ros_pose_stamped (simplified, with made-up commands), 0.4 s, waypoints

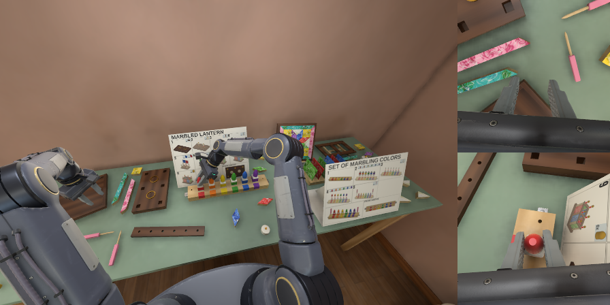R 552 31 98, -14 60 -79, 97 23 0, 24. L 512 461 159, 0 0 -100, -89 45 0, 40. Base. Camera 56 -16 733, 72 -16 -67, -21 -98 0
right_pose: {position: {x: 0.5519, y: 0.0315, z: 0.0983}, orientation: {x: -0.586, y: -0.742, z: -0.201, w: 0.254}}
right_gripper: {position: 0.0242}
left_pose: {position: {x: 0.5125, y: 0.4608, z: 0.1593}, orientation: {x: 0.524, y: -0.851, z: 0.001, w: 0.002}}
left_gripper: {position: 0.0399}
base: {forward: 0.0000, left: 0.0000, turn_left: 0.000}

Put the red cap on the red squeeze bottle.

right_pose: {position: {x: 0.5518, y: 0.0314, z: 0.0977}, orientation: {x: -0.586, y: -0.742, z: -0.201, w: 0.255}}
right_gripper: {position: 0.0392}
left_pose: {position: {x: 0.5127, y: 0.4607, z: 0.1591}, orientation: {x: 0.524, y: -0.851, z: 0.001, w: 0.002}}
base: {forward: 0.0000, left: 0.0002, turn_left: 0.000}
